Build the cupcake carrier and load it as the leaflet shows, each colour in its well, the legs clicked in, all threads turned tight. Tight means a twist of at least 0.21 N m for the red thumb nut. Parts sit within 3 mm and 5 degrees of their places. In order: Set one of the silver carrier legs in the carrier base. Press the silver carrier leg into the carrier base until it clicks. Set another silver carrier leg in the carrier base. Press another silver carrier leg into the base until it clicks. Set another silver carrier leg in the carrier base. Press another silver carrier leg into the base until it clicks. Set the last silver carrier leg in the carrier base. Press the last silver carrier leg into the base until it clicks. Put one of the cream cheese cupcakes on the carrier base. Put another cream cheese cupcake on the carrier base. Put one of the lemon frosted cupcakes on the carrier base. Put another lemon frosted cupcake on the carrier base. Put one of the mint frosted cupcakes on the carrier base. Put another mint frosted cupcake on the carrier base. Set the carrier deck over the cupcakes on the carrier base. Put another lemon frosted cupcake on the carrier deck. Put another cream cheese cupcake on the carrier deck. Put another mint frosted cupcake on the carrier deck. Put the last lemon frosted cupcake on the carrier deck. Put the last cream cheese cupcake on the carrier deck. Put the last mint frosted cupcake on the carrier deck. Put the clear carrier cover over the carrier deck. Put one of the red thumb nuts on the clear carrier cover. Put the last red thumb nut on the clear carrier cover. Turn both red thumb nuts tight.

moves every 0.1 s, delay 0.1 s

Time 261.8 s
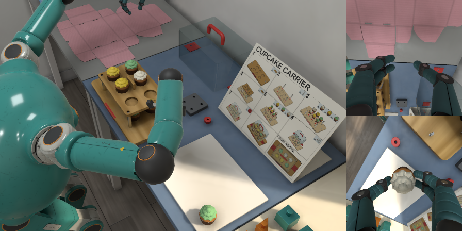C547 R497736447501600500529500596044t500466645i512527646m488527646e488677371 L457716612500600500586500551039t500528645i512472647m488472647e394677577

R482489549
R483489548500502500500
R483490547
R482490548501501500500e501489548
R482491548501501501500e497489548
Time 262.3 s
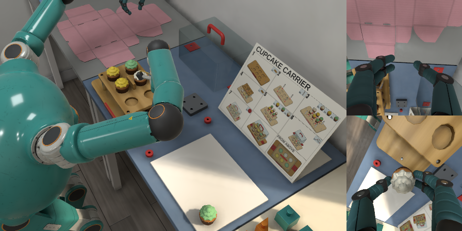C547 R487729476500600499532501595043t500466645i512526646m488527646e494668403 L457716612500600500586500551039t500528645i512472647m488472647e394677577

R482492548501502501500
R483496546
R487504536
R491511524500501500500
R496509512
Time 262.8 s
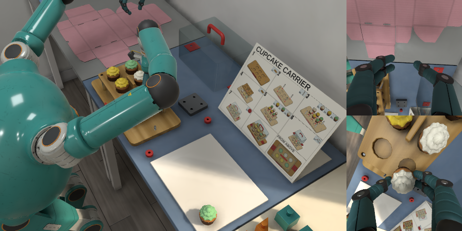C547 R479729497500600499535501594043t500466645i512526646m488527646e492668425 L457716612500600500586500551039t500528645i512472647m488472647e394677577

hold
R500500500
R500500500501500500500
R500500500
R500501500
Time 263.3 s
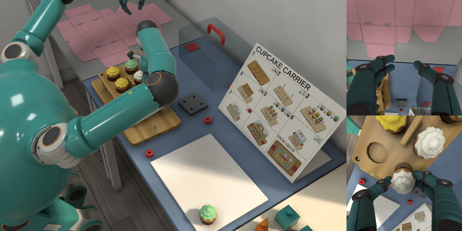C547 R479730498500600500535500594043t500467645i512526646m488526646e492668425 L457716612500600500586500551039t500528645i512472647m488472647e394677577

R499505501
R497510502
R498511502
R499510501e500500501
R500507500
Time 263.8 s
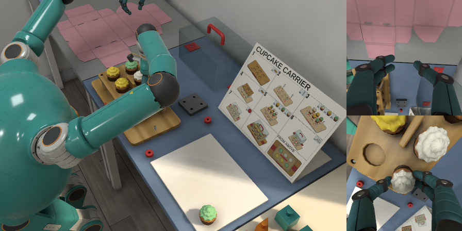C547 R479735499500600500535500594043t500467645i512526646m488526646e492669426 L457716612500600500586500551039t500528645i512472647m488472647e394677577

R500503500
R500502500
Rt500504500i500496500m500496500
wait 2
R500501500m500497500
R500502500t500501500i500499500m500499500
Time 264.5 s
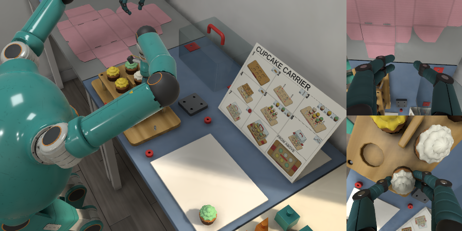C547 R479736499500600500535500594041t500467645i512525646m488525646e492669427 L457716612500600500586500551039t500528645i512472647m488472647e394677577

Rt500499500i500501500m500501500
Rt500497500i500503500m500503500
R500499500t500496500i500504500m500504500
R500495500t500495500i500505500m500505500
R500482500t500488500i500515500m500515500
